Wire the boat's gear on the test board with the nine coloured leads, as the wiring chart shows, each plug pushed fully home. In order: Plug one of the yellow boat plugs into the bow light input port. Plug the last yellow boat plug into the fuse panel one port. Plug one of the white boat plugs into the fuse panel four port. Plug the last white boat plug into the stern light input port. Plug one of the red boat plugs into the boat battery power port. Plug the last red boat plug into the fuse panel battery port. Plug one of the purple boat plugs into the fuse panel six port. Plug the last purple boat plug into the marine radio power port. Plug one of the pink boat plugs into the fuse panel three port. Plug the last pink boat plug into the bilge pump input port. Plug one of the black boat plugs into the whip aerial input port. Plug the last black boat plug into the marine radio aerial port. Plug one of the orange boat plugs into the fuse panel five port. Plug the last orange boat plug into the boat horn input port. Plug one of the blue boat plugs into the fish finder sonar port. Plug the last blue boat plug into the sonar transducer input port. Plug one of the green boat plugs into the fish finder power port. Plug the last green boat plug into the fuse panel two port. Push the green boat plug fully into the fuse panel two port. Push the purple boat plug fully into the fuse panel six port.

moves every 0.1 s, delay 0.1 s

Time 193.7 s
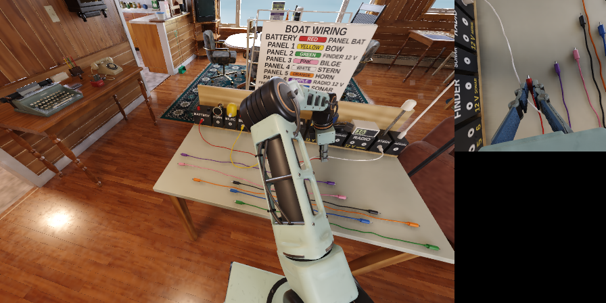C546 R603636381537593498495500400013e519543323

R453484528500474500500
R453489526500474500500
R453492526500474500500e486487485
R453494526500474500500e489489487
R453497525500474501500e494490488
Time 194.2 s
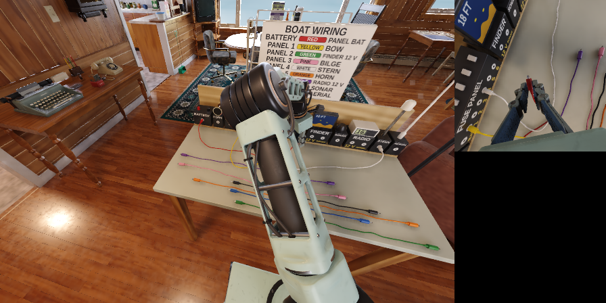C546 R577630395534593516543499410013e511535314

R453498525501473501500
R453500525501474500500
R451502527500474500500
R449506529500473500500
R451510529500474501500
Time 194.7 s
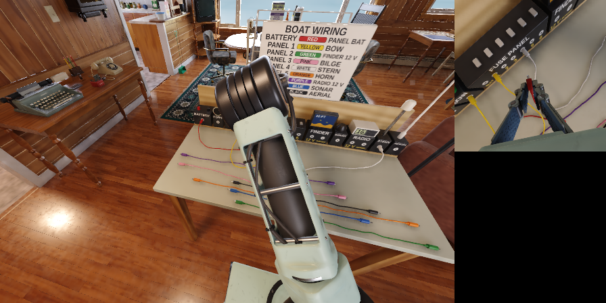C546 R551631410523593530581499441013e510532311

R452516531500474501500
R458521532500476501500
R474523527501483501500
R489522519501490501500
R498514510501495501500
